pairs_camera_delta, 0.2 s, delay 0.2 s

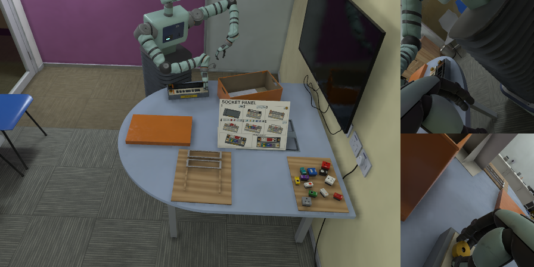R 39 -336 2348, -1 73 68, -2 68 -73, 17, tips 11 23 105, 21 53 106, 4 53 105. L 160 -602 2533, -2 73 68, 89 -30 34, 37, tips 13 -14 104, 20 -64 106, 5 -64 105. Base. Camera 1419, 2 -73 -68

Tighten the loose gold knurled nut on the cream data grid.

R: position x=+1 y=-1 z=+0 rotation rx=+0.1 ry=-10.0 rz=-8.9 grip=+6 thumb thumb_x=+1 thumb_y=-3 thumb_z=+0 index index_x=+0 index_y=+3 index_z=+0 middle middle_x=+0 middle_y=+4 middle_z=+0 | L: position x=+0 y=+0 z=+0 grip=+1 thumb thumb_x=+0 thumb_y=+0 thumb_z=+0 index index_x=+0 index_y=+0 index_z=+0 middle middle_x=+0 middle_y=+0 middle_z=+0 | base forward=+0 left=+0 turn_left=+0.0
